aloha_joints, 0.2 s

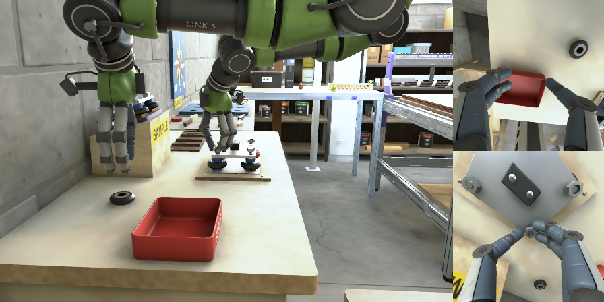R joints -32 16 69 -36 -66 -113, 552 4 70, 0 0 -100, -90 43 0, 15, tips 0 -16 144, 12 15 146, -12 18 146. L joints 25 18 76 40 -96 90, 559 368 131, 0 0 -100, 37 -93 0, 54, tips 0 36 145, 12 -35 146, -12 -35 146. Torso joints 829. Base. Camera 176 871 291, 36 -90 -24, -93 -37 0
[0.439, 0.317, 1.333, 0.700, -1.669, 1.578, 0.42, 0.000, 0.036, 0.145, 0.012, -0.035, 0.146, -0.012, -0.035, 0.146, -0.560, 0.287, 1.198, -0.637, -1.153, -1.966, 0.12, 0.000, -0.016, 0.144, 0.012, 0.015, 0.146, -0.012, 0.018, 0.146, 0.829, 0.000, 0.000, 0.000]

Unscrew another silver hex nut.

[0.439, 0.317, 1.333, 0.700, -1.668, 1.578, 0.43, 0.000, 0.036, 0.145, 0.012, -0.034, 0.147, -0.012, -0.034, 0.147, -0.559, 0.287, 1.197, -0.636, -1.153, -1.966, 0.21, 0.000, -0.022, 0.145, 0.012, 0.022, 0.147, -0.012, 0.021, 0.147, 0.829, 0.000, 0.000, 0.000]
